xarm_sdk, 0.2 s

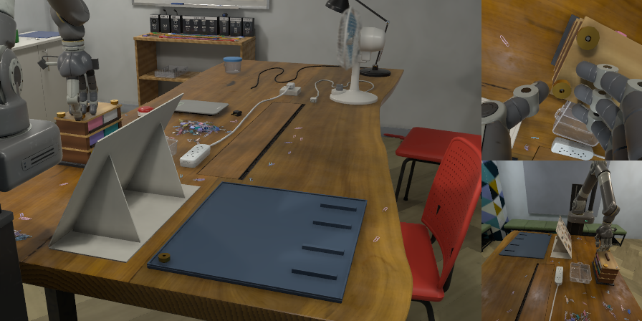R 571 152 178, 0 0 -100, 94 34 0, 31, tips 0 -28 176, 30 25 178, 0 26 178, -30 25 178. Base. Camera -765 -787 609, 89 30 -35, 32 -95 0
arm.set_servo_cartesian([570.6, 152.4, 178.2, 179.9, 0.0, 109.9])
arm.set_gripper_position(172)
arm.move_thumb(0.0, -28.1, 176.3)
arm.move_index(30.3, 25.4, 178.1)
arm.move_middle(0.0, 26.0, 178.3)
arm.move_ring(-30.3, 25.4, 177.9)
base.move(0.0, 0.0, 0.0)

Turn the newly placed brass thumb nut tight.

arm.set_servo_cartesian([570.7, 152.2, 178.0, 179.9, 0.1, 135.6])
arm.set_gripper_position(171)
arm.move_thumb(0.0, -28.6, 175.9)
arm.move_index(30.3, 24.8, 177.8)
arm.move_middle(0.0, 26.5, 177.9)
arm.move_ring(-30.3, 24.8, 177.5)
base.move(0.0, 0.1, 0.0)
